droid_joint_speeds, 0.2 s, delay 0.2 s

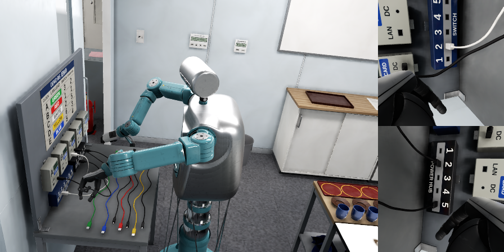R joints 89 42 -123 106 13 -73 59, 540 -299 113, 29 -66 -69, 92 40 0, 13, tips 15 27 124, 15 67 125, 6 43 75. L joints 88 22 -119 100 28 -94 67, 520 207 125, 14 73 -67, -98 19 0, 14, tips 15 -27 124, 15 -67 125, 6 -44 74. Torso joints 359. Base. Camera 155 1372 1138, -4 -89 -46, -99 -1 10

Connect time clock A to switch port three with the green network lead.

[-0.26, -0.01, 0.05, -0.13, 0.05, -0.34, 0.28, 0.86, 0.000, 0.000, 0.000, 0.000, 0.000, 0.000, 0.000, 0.000, 0.000, -0.27, -0.07, 0.04, -0.31, 0.06, -0.15, 0.19, 0.86, 0.000, 0.000, 0.000, 0.000, 0.000, 0.000, 0.000, 0.000, 0.000, 0.000, 0.000, 0.000, 0.00]
